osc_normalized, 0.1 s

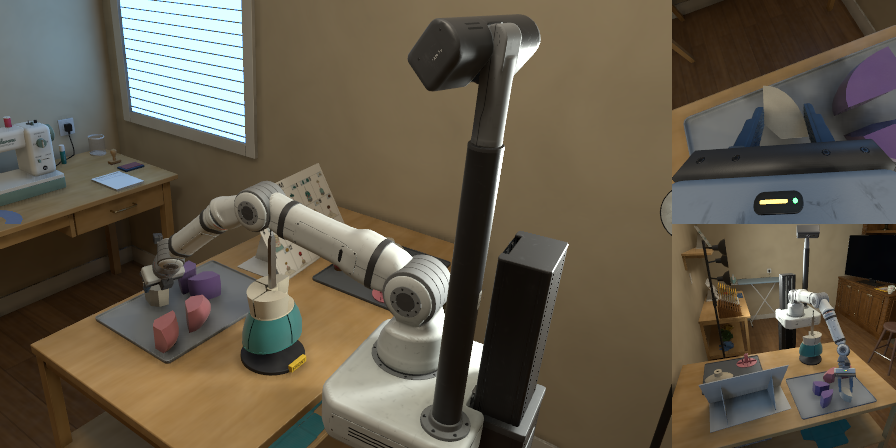R 892 -59 67, 60 -25 -76, -38 -92 0, 50. Base. Camera -305 964 977, 46 -78 -42, -86 -52 4

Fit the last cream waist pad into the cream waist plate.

[-0.037, -0.026, 0.078, 0.010, 0.009, -0.056, 0.21, 0.000, 0.000, 0.000]
